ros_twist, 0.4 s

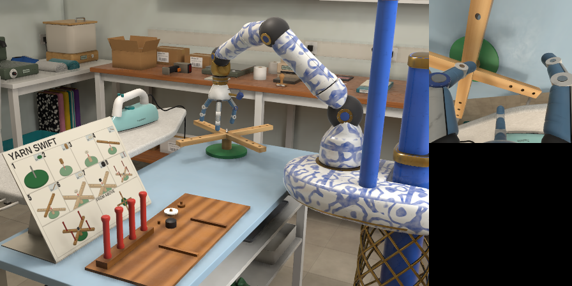R 566 -115 935, 1 0 -100, 59 80 1, 128, tips 0 -54 146, 71 41 146, -69 40 146. Base. Camera -321 1633 1465, 44 -85 -30, -89 -46 2

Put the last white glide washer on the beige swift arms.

twist: {linear: {x: -0.056, y: 0.261, z: 0.000}, angular: {x: -0.02, y: -0.01, z: -0.29}}
gripper: {position: 0.129}
thumb: {thumb_x: 0.000, thumb_y: -0.004, thumb_z: 0.000}
index: {index_x: 0.000, index_y: 0.000, index_z: 0.000}
middle: {middle_x: 0.000, middle_y: 0.000, middle_z: 0.000}
cmd_vel: {linear: {x: 0.000, y: 0.000}, angular: {z: 0.000}}
